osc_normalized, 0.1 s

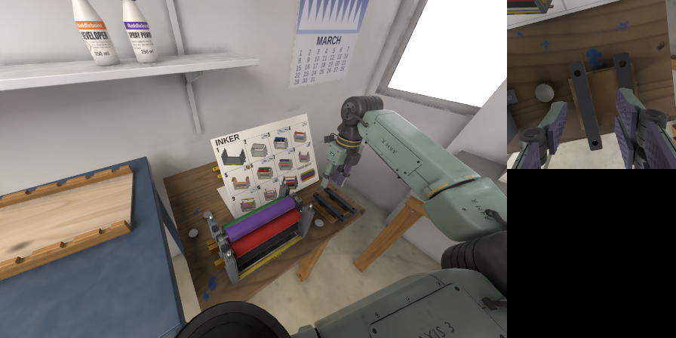R 575 -396 952, 0 1 -100, 4 -100 -1, 44. Base. Head -15 39. Camera 238 -23 1354, 74 -21 -64, -27 -96 0

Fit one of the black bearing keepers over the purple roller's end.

[0.019, -0.074, -0.050, -0.003, 0.006, 0.085, 0.27, 0.000, 0.000, 0.000, 0.000, 0.000]
